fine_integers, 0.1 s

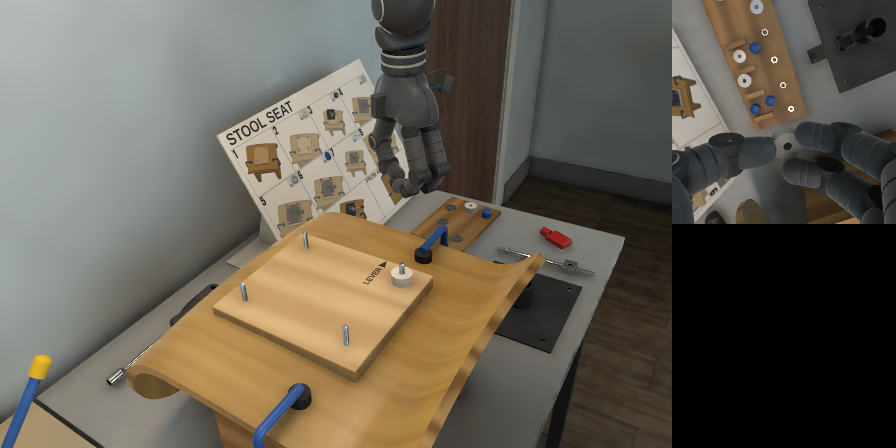R 307 -814 197, -1 -1 -100, -21 98 0, 9, tips 0 -18 158, 15 17 161, -15 10 159. Base. Camera 601 -107 625, -21 -81 -54, -95 29 -7
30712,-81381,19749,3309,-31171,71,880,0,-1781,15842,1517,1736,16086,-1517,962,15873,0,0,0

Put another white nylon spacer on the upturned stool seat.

34144,-77829,22299,3332,-31184,-49,0,0,-1331,15627,1517,1106,15754,-1517,862,15849,4,6,1
